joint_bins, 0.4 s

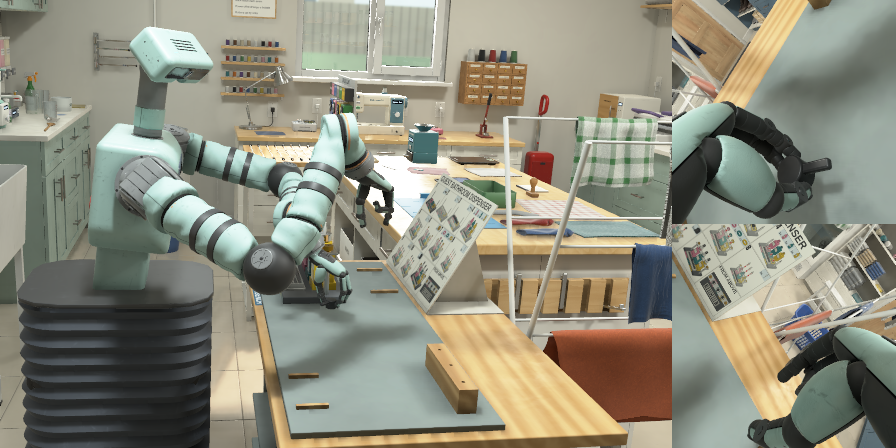R joints 54 51 -1 113 115 -137 73, 496 -265 273, 0 0 -100, 94 34 0, 26, tips 12 13 104, 13 66 106, 6 36 62. L joints 84 16 -79 97 68 -94 110, 439 -127 57, 0 0 -100, -93 36 0, 17, tips 13 -24 104, 20 -55 105, 5 -54 105. Torso joints 246. Base. Camera 164 -1729 631, 17 96 -24, 99 -16 5

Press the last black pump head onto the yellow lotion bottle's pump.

128 128 128 128 128 128 128 83 128 128 128 128 128 128 128 128 128 134 160 142 159 145 137 97 9 128 128 128 128 129 128 127 129 128 128 128 128 128
